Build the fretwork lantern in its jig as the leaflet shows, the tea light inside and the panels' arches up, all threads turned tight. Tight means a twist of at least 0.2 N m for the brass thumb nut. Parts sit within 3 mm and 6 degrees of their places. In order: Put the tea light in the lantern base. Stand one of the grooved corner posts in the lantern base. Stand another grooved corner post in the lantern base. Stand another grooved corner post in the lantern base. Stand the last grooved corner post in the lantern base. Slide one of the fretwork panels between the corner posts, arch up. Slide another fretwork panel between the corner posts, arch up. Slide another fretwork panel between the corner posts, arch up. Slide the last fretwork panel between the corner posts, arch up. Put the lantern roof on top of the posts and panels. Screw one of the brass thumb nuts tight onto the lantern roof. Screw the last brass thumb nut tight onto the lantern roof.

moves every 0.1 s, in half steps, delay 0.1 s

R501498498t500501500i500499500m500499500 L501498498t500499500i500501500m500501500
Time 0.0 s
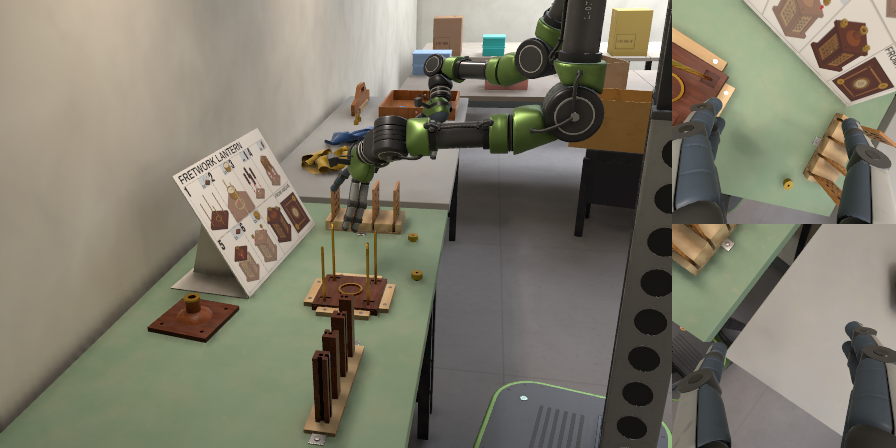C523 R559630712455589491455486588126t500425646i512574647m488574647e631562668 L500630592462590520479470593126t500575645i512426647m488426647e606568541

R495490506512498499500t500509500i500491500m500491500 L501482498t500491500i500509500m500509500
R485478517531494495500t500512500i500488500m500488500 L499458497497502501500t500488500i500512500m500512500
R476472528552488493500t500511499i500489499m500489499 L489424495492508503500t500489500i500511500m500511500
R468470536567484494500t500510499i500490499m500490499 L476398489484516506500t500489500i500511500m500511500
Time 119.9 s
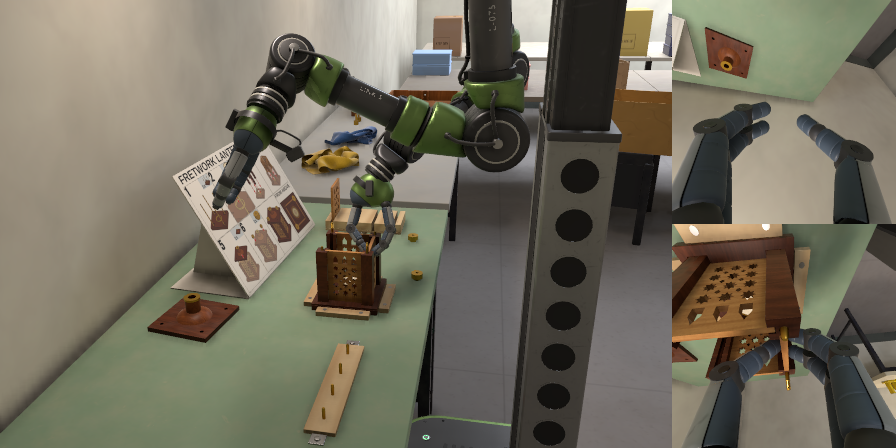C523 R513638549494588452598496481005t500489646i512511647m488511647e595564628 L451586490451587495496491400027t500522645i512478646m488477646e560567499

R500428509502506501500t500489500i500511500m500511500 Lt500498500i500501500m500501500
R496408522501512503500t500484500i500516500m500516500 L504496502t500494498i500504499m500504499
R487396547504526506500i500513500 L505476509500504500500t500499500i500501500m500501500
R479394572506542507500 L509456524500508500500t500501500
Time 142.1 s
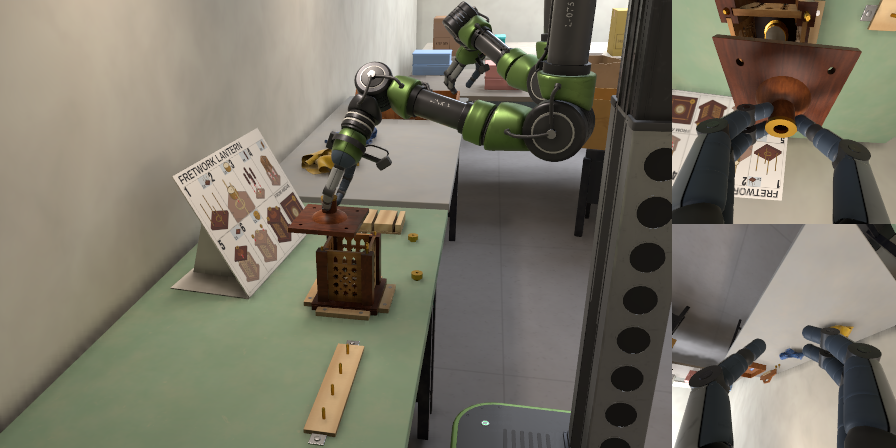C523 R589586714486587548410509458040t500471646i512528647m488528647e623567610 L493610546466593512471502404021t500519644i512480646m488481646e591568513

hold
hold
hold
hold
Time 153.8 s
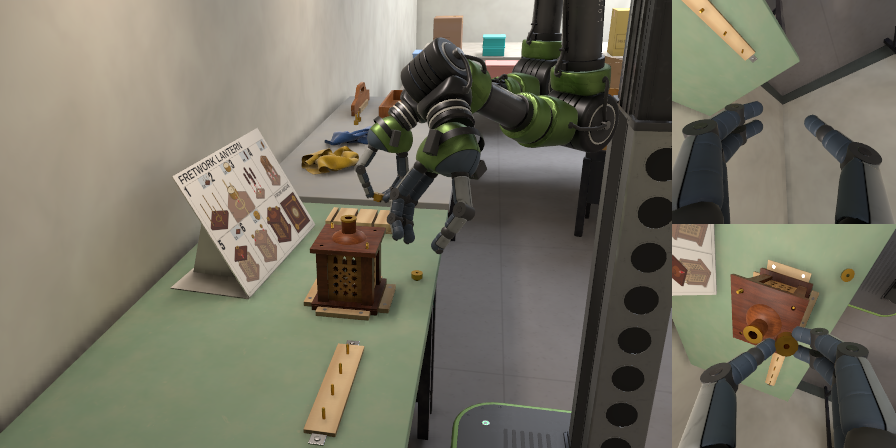C523 R516610554479597486596523513016t500484644i512517646m488517646e612568618 L523586443466587464561491421046t500532646i512469646m488469647e601567520

R467520414523476471500
R477532436519482478500
R485540457514488484500
R495532478
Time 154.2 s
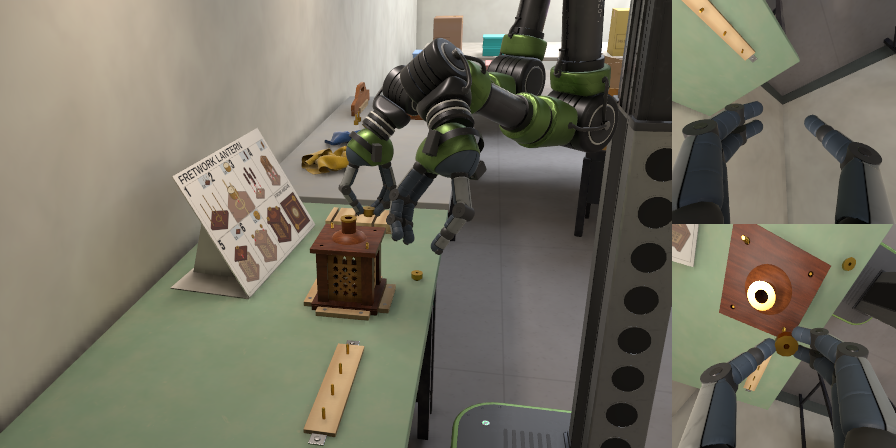C523 R510613540496600497596505528016t500484644i512517646m488516646e595564602 L523586443466587464561491421046t500532646i512469646m488469647e601567520

R500518491502496496500i500490497
hold
hold
hold
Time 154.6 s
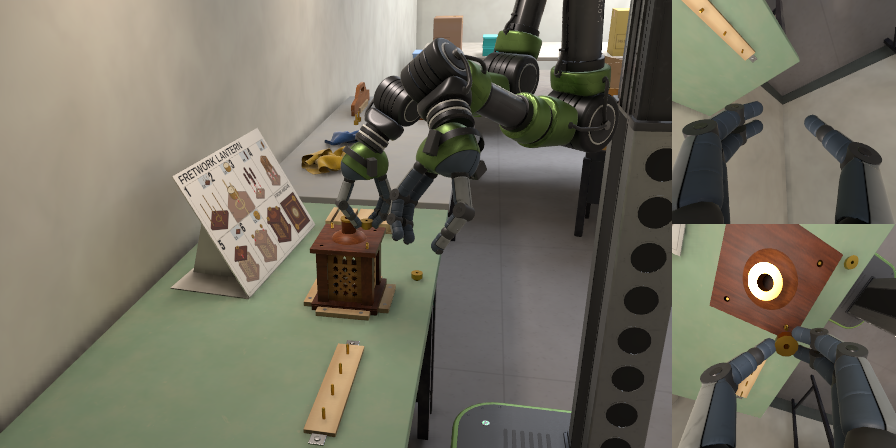C523 R509617537500600500595500531016t500484644i512517646m488516646e591562599 L523586443466587464561491421046t500532646i512469646m488469647e601567521

hold
R502514501502500501500
R502528501504500502500
R502538501506500501500
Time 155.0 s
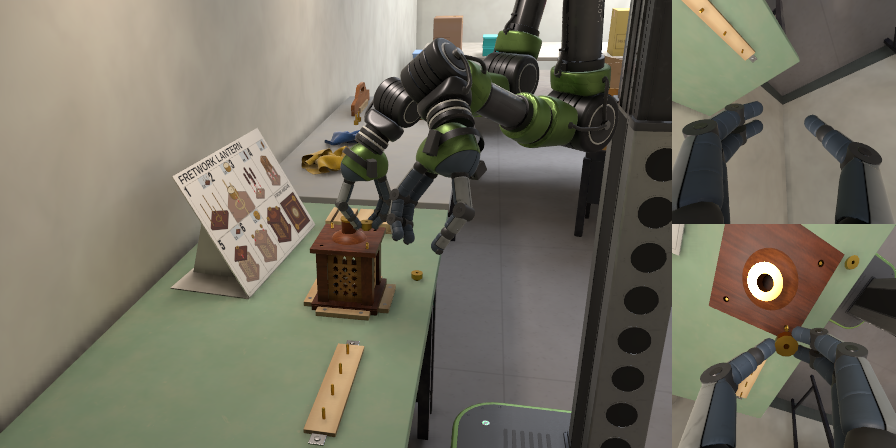C523 R509619537500600501595500531016t500484644i512517646m488516646e591562599 L523586443466587464561491421046t500532646i512469646m488469647e601567521

R502540501
R504536502
R504532502
R504520502
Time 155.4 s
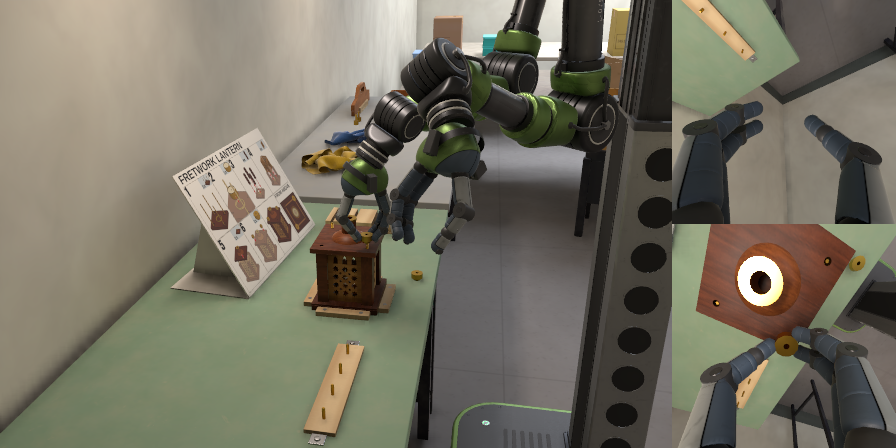C523 R509625537500600503595499531016t500484644i512517646m488516646e591562598 L523586443466587464561491421046t500532646i512469646m488469647e601567521

hold
hold
hold
R501498503497544501500t500509497i500491496m500493498
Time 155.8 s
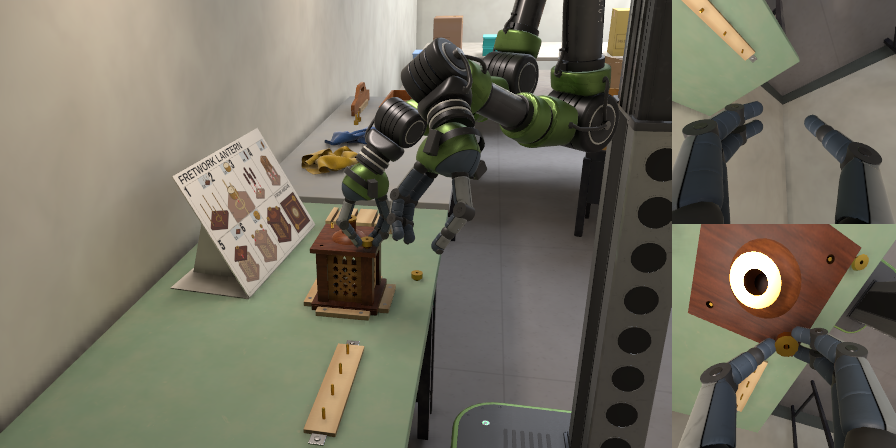C523 R510627537500600503595499531016t500484644i512517646m488516646e591562598 L523586443466587464561491421046t500532646i512469646m488469647e601567521

R503498504495588502500t500506498i500493497m500495499
R503498504496626505500t500505499
R503498504498644508500t500505499i500494498m500496499
R502498501504652511500t500505499i500495499
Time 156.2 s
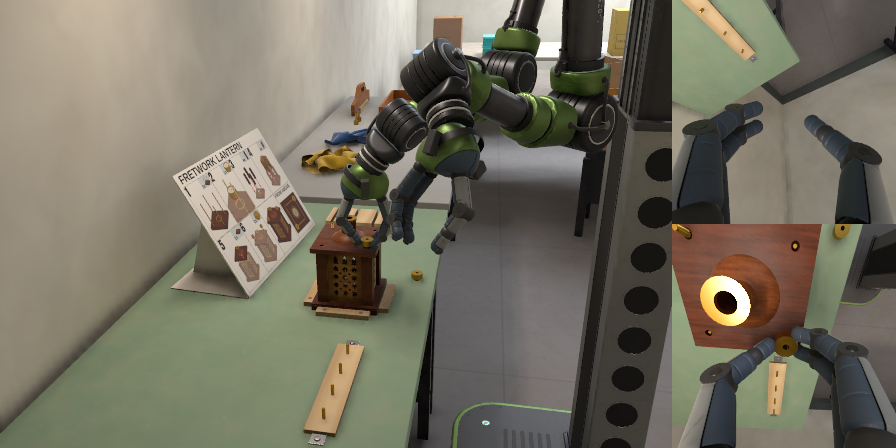C523 R510627537500600501597500474017t500482645i512516645m488516646e588559592 L523586443466587464561491421046t500532646i512469646m488469647e601567521

R502500501507654514500i500496499m500497500
R502498501504654511500t500505499
R503498504497654505500i500496499m500498500
R503498504491656500500i500497499
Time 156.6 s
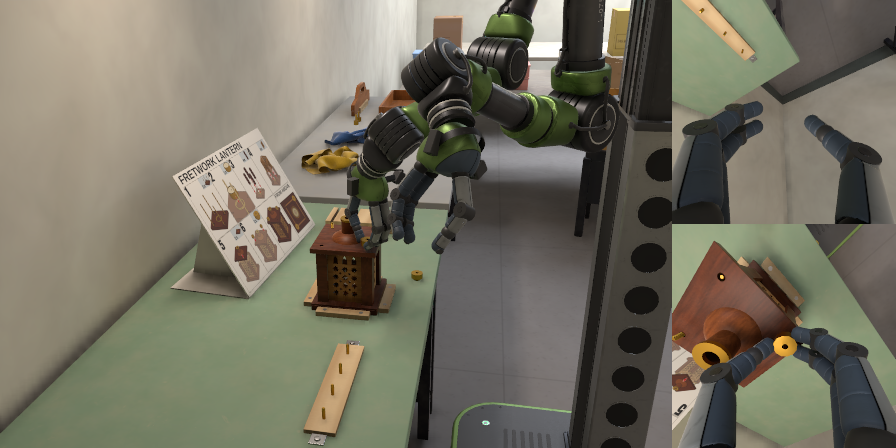C523 R510627537497600503552504415017t500482645i512516646m488516647e580552582 L523586443465587464561491421046t500532646i512469646m488469647e601567521

R502498505490656498500 L501498503
R503498504492656498500t500505498
R505496504495656497500
R505496503496656498500
